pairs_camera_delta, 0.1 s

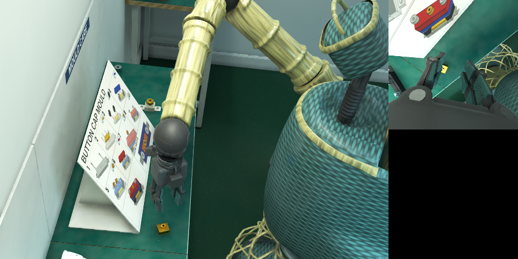R -75 184 1294, -9 73 68, 89 -24 38, 45. Camera 1099, 10 -73 -67

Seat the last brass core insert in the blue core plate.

position x=-2 y=+32 z=-18 rotation rx=+0.2 ry=-3.7 rz=-2.8
